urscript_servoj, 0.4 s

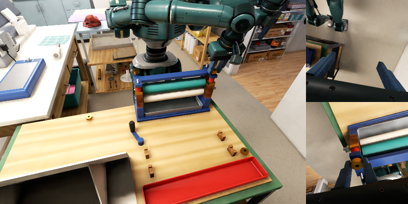R joints 108 -12 -104 48 -50 98 62, 448 102 223, -31 1 -95, -6 -100 0, 25. L joints 133 72 -111 113 120 -114 44, 317 345 277, -25 0 -97, -1 100 0, 94. Torso joints 406. Base. Camera 934 -265 548, -73 18 -66, 25 97 -1
servoj([1.8764, -0.2120, -1.8077, 0.8324, -0.8733, 1.7125, 1.0806]) # right
rq_move(197) # right
servoj([2.3211, 1.2618, -1.9424, 1.9665, 2.0912, -1.9979, 0.7714]) # left
rq_move(36) # left
set_torso([0.406])
set_base([0.000, 0.000, 0.0000])

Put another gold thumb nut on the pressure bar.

servoj([1.8760, -0.2075, -1.8057, 0.8361, -0.8761, 1.7040, 1.0784]) # right
rq_move(162) # right
rq_move(129) # left
set_base([0.000, 0.000, 0.0001])
